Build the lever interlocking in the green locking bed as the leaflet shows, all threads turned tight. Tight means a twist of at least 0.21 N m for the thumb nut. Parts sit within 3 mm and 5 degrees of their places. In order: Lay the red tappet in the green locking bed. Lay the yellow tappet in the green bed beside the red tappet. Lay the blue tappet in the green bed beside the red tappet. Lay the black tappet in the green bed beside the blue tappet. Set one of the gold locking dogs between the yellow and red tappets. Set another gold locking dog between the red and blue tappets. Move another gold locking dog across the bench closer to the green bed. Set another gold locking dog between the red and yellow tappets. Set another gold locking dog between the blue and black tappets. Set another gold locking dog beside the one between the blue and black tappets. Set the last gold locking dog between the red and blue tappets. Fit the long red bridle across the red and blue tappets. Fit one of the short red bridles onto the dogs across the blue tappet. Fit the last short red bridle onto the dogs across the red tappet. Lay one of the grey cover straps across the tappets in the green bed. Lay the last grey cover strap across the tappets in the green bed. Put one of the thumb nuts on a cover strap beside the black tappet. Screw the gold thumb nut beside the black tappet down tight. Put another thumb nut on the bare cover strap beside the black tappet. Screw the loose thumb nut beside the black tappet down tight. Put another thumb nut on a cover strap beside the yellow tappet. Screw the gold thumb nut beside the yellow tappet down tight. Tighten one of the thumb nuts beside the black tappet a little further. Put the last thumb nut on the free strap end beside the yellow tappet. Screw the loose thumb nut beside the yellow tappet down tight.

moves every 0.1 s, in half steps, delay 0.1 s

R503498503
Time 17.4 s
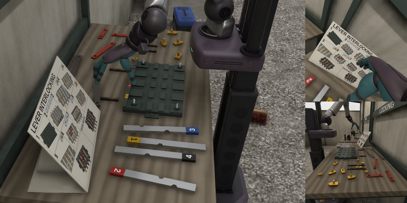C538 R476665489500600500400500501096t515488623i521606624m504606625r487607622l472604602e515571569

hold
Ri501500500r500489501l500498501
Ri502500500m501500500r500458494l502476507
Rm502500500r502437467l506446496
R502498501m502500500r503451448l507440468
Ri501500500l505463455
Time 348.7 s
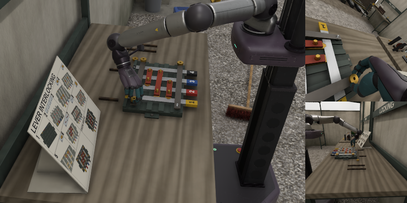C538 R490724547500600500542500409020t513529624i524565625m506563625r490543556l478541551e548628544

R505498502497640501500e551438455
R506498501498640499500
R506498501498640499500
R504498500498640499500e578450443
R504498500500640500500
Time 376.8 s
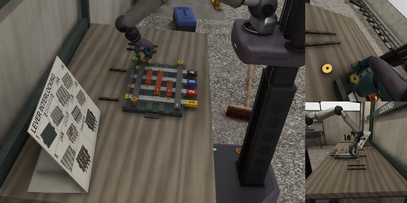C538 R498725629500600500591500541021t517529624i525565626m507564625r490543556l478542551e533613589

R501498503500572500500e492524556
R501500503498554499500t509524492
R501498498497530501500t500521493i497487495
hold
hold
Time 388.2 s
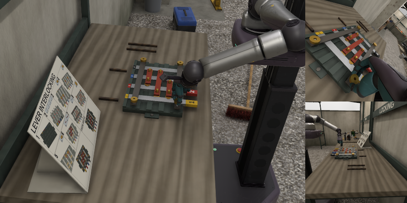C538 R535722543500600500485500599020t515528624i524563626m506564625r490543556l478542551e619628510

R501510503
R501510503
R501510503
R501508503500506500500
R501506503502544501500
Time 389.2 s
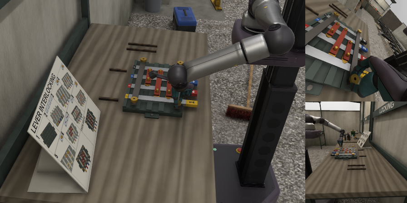C538 R535724543501600503549497587020t514528624i524563625m506565625r490543556l478542551e599633511

R502502501501638503500
R502502501501638503500e403486535
R502502501501638503500
R502500501501640503500
R501500503500640504500e445470530
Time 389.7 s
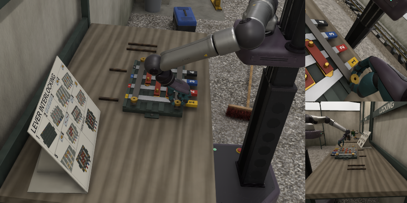C538 R535724543501600503598498518020t515528624i524563626m506564624r490543556l478542551e582631517

R501500503498640504500
R499502502498638504500
R499500502500638504500e484456517
R499500502501638503500
R499500502500640504500
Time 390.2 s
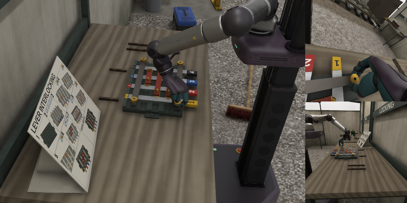C538 R535724543502600502562501422020t516528624i524563626m506564624r490543556l478542551e573621522

R501500503500640504500e527448499
R501500503500640504500
R501500503501638503500e552450491
R501500503501638503500
R501500503501638503500t501523493m500492497e583450482
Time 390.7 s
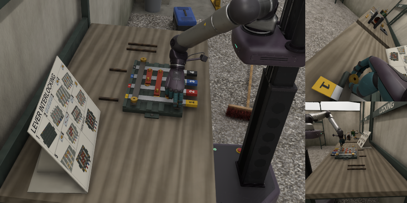C538 R535724542501600501469502405020t517527624i524562625m506563624r490543556l478542551e581610522

R501500503501638503500
R501500503501638503500e608460480
R501500503501638503500
R503500503501640503500
R503500503501640503500
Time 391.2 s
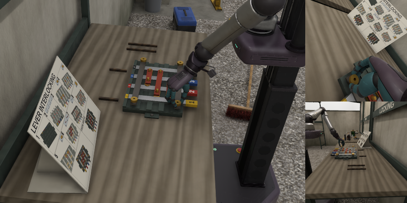C538 R535724543501600501407501463021t515526625i524561625m507563624r490543556l478542551e596602519

R504500502501640503500
R504500502501638503500
R504500500499638502500e550550476
R504500500500638500500
R504500500500638500500t505525492i498490496
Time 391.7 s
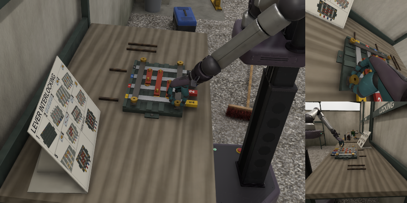C538 R535724543500600500424500565020t514527625i524561625m507564624r490543556l478542551e614607515

R504500500500638500500
R503500499500638500500
R502500501500638500500
R502500501501638498500
R502500501499630497500
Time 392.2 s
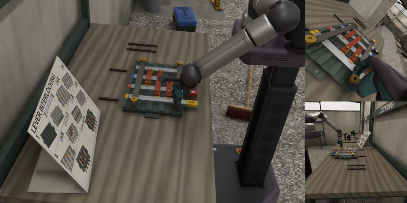C538 R535724543499600500512500599020t515528624i524563625m507565625r490543556l478542551e600616514

R500498500499594497500
hold
Rt504522493i497487496m499489496
R503500499
hold
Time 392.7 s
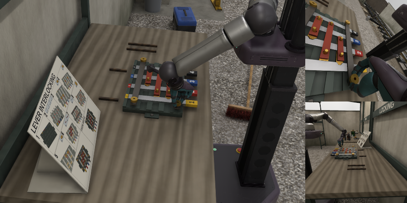C538 R535724543500600501559500581021t515528624i524563625m507565625r490543556l478542551e590617516

hold
Rt502511497i499493498m500495498
Rt499500500i501500500m501500500
Rt500498500i500502500m500502500
Rt500496500i500504500m500504500
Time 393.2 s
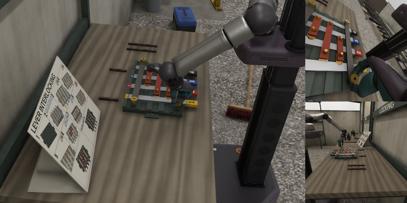C538 R535724543500600500559500580024t516527625i524565626m507566625r490543556l478542551e589617516

Rt500493500i499508500m500508500r500499502l500499501
Ri499508499m500508500r500496504l501497503
Rt500497500i500505499m500503500r500499505l501498505
Ri500501500r500499503l500499503
R501498503500478500500r500501504l500500502
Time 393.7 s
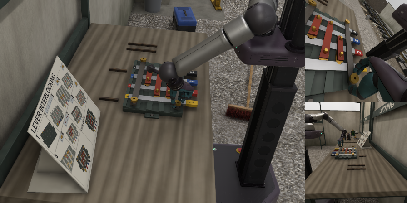C538 R535725542500600500559500581038t515521624i523574625m507574625r490541560l479539555e589617516

R501498503500436500500i500499500l500500502e558496484
R504498502500396500500r500501503
R504498502500374500500r500500502l501500502
R504496502502366501500
R501496503502362501500r500499501l500500502
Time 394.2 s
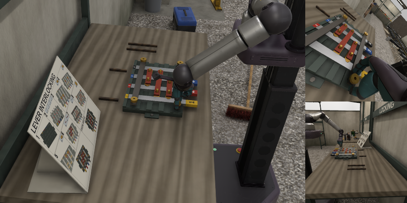C538 R535725543500600500498500600037t515520624i523573625m507573625r490541565l479539558e604614513

R502498501501362503500r500499501l500500502
R502498501501362503500
R502498501501362503500
R502496501502362501500
R502496501502362501500
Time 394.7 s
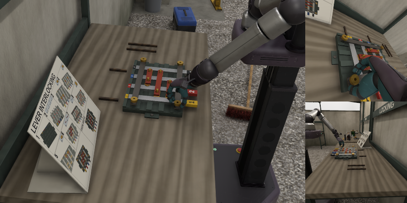C538 R534725543500600500416500554037t515520624i523573625m507573625r490540566l479539560e614605516

R502498501500362500500
R504498502500362500500e409490518
R506498501498362499500
R508500501498362499500e396530512
R508500501498362499500e392542515
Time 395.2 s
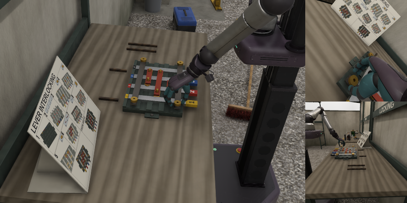C538 R534724542499600501405500469037t515520624i523573625m507573625r490540566l479539560e600601519

R505500502499362497500e399550514
R505498504499362497500
R504498506499362497500e421556515
R503498508499362497500
R503498508499362497500e451562506
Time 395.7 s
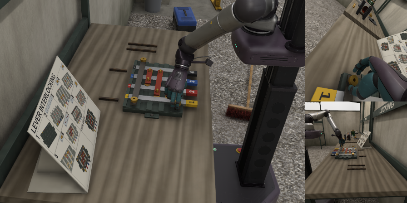C538 R535724542499600501473500404037t515520624i523573625m507573625r490540566l479539560e581610521

R501498507501362498500
R501498507501362498500
R502498505501364498500e493554492
R500498504501364498500
R501498503501364498500
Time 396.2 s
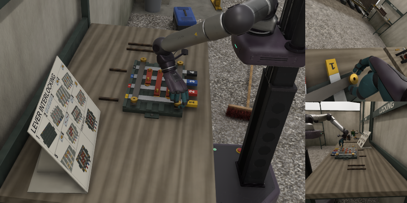C538 R535724543499600500573501432037t515520624i523573625m507573625r490540566l479539560e575624521

R501498503500364500500e535544476
R501498503500364500500
R502498501502364501500
R502498501503364499500e579534465
R502498501503364499500
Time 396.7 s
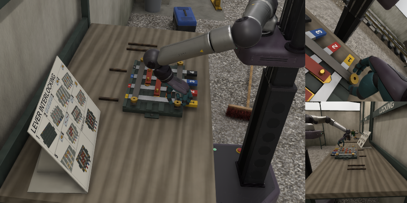C538 R535724543499600500597501522037t515520624i523573625m507573625r490540566l479539560e585632516

R502500501503364499500
R502498501500364500500
R502498501500364500500e625514475
R502498501500362500500
R502498501502362501500
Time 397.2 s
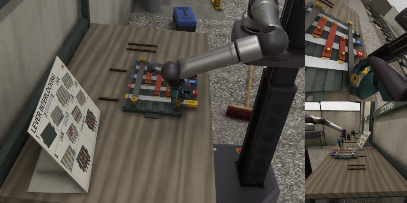C538 R535724543500600499536501593037t515520624i523573625m507573625r490540566l479539560e607635510

R502498501502386501500
R503498503502428501500
hold
hold
hold
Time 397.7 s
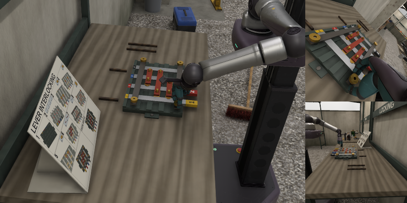C538 R535724543500600500485500599037t515520624i523573625m507573625r490540566l479539560e621634509

hold
Rt500505500i500496500m500496500
hold
Rt499505500i500496500m500496500
Rt499504500i500496500m500496500
Rt500504500i500496500m500496500
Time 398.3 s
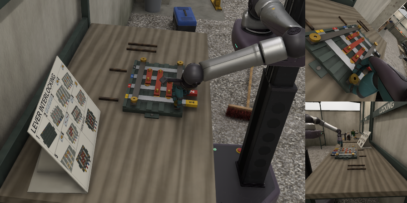C538 R535724543500600500485500599028t515526624i523568625m507569625r490540566l479539560e621634509

Rt500505500i500496500m500496500
Rt500499500i500498500m500501500
R502498501t501509498i500497499m500497499l500500499
Rt502517495i499494498m499493497r500500497l501500497
Rt502524492i499490497m499489496
R501498503499508502500t502522492r500500497l501501497
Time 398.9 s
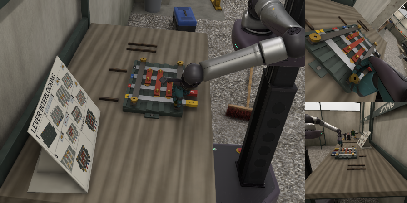C538 R535724542500600500485500599021t515530624i524565625m506566625r490540563l479539557e621634509

R501498503499544502500i499489497m500489496r500500497l501500497
R501498503499586502500l500500498
R501500503498618499500r500500497l500500498
R501498503498632499500i498490497m499489496l500500498e370508512
R501498503498638499500r500501497l500501498
